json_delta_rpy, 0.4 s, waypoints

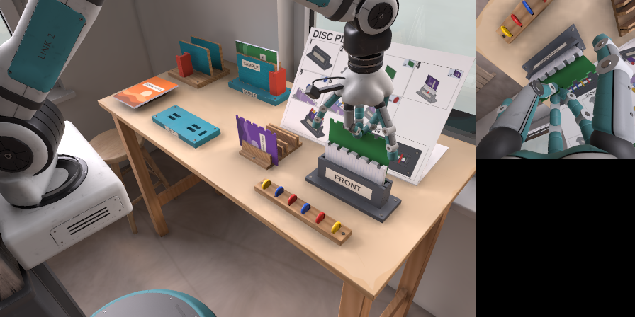R 616 -287 970, 8 0 -100, 99 6 8, 0, tips 0 -6 145, 90 -29 145, 6 7 148, -6 7 147, -89 -29 145. Camera 70 -624 1395, 44 65 -61, 78 -62 -10

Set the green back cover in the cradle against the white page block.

{"arm": {"position": {"x": -1.3, "y": -1.6, "z": -32.0}, "rotation": {"roll": 0.1, "pitch": -1.3, "yaw": 0.0}, "thumb": {"thumb_x": 0.0, "thumb_y": 9.0, "thumb_z": -6.0}, "index": {"index_x": -1.0, "index_y": 0.0, "index_z": 0.0}, "middle": {"middle_x": -11.0, "middle_y": -12.0, "middle_z": -10.0}, "ring": {"ring_x": 8.8, "ring_y": -10.5, "ring_z": -8.2}, "little": {"little_x": 0.3, "little_y": 0.1, "little_z": 0.1}}}
